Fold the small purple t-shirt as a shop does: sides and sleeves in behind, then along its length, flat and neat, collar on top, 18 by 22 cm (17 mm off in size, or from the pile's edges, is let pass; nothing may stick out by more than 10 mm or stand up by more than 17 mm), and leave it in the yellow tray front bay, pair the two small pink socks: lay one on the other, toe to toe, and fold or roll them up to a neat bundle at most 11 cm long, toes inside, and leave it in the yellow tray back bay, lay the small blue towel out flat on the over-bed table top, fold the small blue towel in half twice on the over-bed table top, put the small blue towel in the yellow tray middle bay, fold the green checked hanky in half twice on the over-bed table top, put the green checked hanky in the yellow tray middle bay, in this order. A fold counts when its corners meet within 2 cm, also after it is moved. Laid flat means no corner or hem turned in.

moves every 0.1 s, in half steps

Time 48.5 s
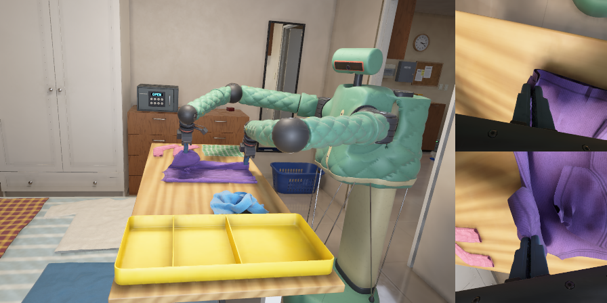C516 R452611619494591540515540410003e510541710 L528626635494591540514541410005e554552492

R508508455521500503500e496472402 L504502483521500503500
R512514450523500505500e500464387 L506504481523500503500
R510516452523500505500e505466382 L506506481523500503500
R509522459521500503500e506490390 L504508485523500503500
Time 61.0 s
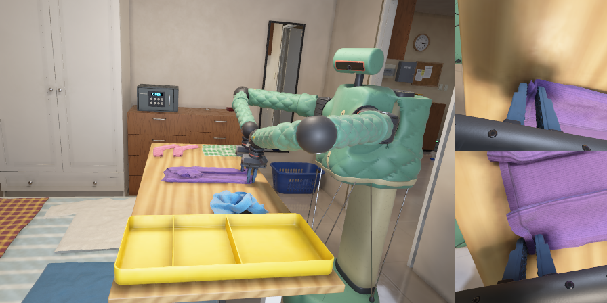C516 R527636633494599489402493484014e526550760 L533636597492599507401493485014e568546477

hold
R502504500500500500497 L502504500500500500497
hold
hold
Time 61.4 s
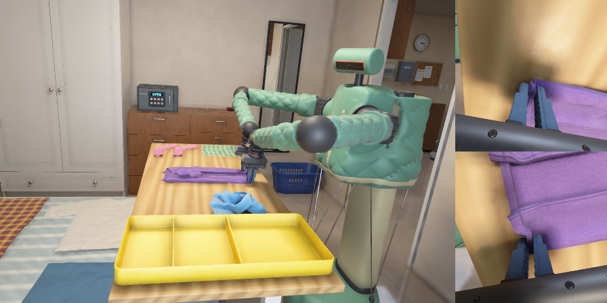C516 R527636633494599488402492484009e526550760 L532636597491599507401492485011e568546477

hold
R502494500500500498497 L502494500502500498497
R502484500500500498507 L502484500502500498507
R500474500500500500497 L500474498500500500507
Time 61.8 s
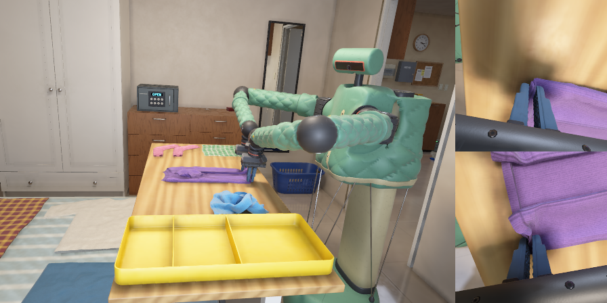C516 R527634632494599488402493484008e526550761 L532634597492599508401494485009e569546476

R498464500500500500500 L498462500
R494454499500500500497e500476498 L494452501e500476504
R488448500e502472498 L488448500e502472500
R482446498e502474498 L481446496e502476502
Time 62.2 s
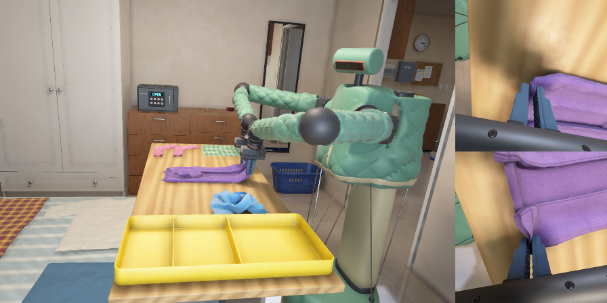C516 R524624632494599488402492484006e527544761 L530624597492599508401493485009e570540476

R473444495 L475446495e502478502
R467444494502500498507 L465444494500500498500e499482504
R461446493501500494500 L459444493501500494500e497482506
R451446492501500492500 L453448494501500492500e491484511
